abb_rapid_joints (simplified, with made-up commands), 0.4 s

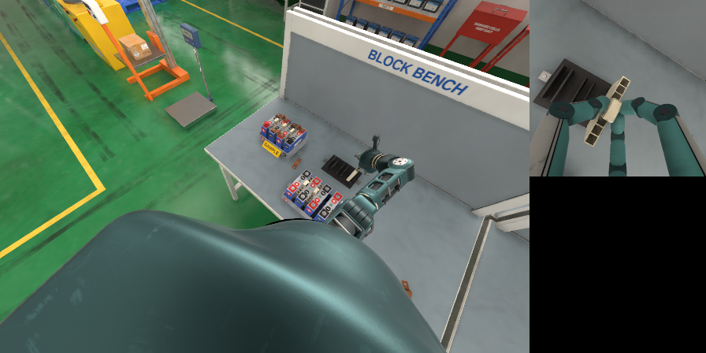R joints 19 42 53 50 -76 63, 712 -108 151, 57 -4 -82, -14 -99 -6, 11, tips 0 -21 152, 9 5 149, -9 5 148. Torso joints 764. Base. Camera 86 35 822, 41 27 -87, 55 -84 0
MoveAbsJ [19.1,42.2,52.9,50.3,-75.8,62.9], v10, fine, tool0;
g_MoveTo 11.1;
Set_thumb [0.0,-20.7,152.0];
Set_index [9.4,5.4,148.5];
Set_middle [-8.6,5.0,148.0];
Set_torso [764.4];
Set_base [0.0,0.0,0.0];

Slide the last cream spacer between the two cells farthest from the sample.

MoveAbsJ [19.1,34.9,81.1,48.4,-89.4,79.2], v300, fine, tool0;
g_MoveTo 0.0;
Set_thumb [0.0,3.3,139.1];
Set_index [0.4,-7.6,139.6];
Set_middle [-1.6,-7.0,140.9];
